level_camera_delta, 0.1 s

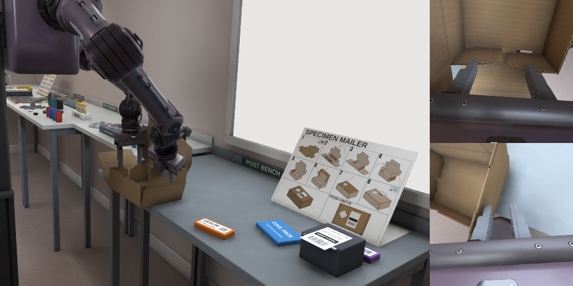R -128 378 1186, -1 78 62, 84 35 -42, 25. L -304 419 1449, 1 100 0, -78 0 -63, 69. Base. Camera 505, 1 22 98, 100 -6 0

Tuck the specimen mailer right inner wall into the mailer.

R508499508493517503503 L497510499499500501501 B500500500
